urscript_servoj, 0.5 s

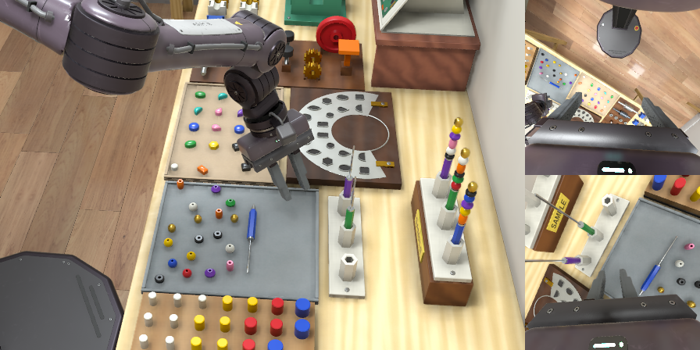R joints 79 61 -106 90 -61 -29 24, 513 -425 76, 24 -32 -92, -97 -10 -22, 26. L joints 155 7 -109 116 -46 53 -150, 304 -53 413, 0 0 -100, 0 100 0, 110. Torso joints 856. Base. Camera 85 -1170 922, 32 65 -69, 90 -43 2
servoj([1.3815, 1.0727, -1.8422, 1.5756, -1.0642, -0.5014, 0.4114]) # right
rq_move(195) # right
servoj([2.7095, 0.1186, -1.8967, 2.0188, -0.8017, 0.9247, -2.6208]) # left
rq_move(0) # left
set_torso([0.856])
set_base([0.000, 0.000, 0.0000])

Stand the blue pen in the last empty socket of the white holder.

servoj([1.3228, 1.2515, -1.7660, 1.5963, -0.9567, -0.1903, 0.4388]) # right
servoj([2.7096, 0.1193, -1.8980, 2.0191, -0.8017, 0.9245, -2.6221]) # left
set_base([0.000, 0.000, -0.0002])
